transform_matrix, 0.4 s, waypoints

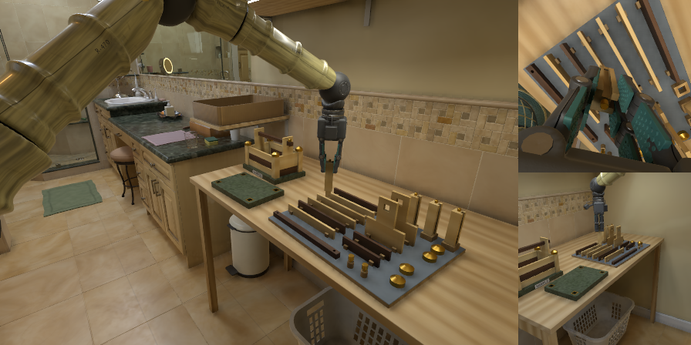R 642 -830 181, 0 0 -100, -28 -96 0, 23. Base. Camera -202 -610 491, 93 0 -36, -1 -100 -3
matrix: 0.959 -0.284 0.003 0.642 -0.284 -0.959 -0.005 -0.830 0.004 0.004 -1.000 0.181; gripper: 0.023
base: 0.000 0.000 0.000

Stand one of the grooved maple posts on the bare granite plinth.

matrix: 0.987 0.160 0.002 0.679 0.160 -0.987 0.001 -0.721 0.002 0.000 -1.000 0.179; gripper: 0.000
base: 0.000 0.000 -0.001
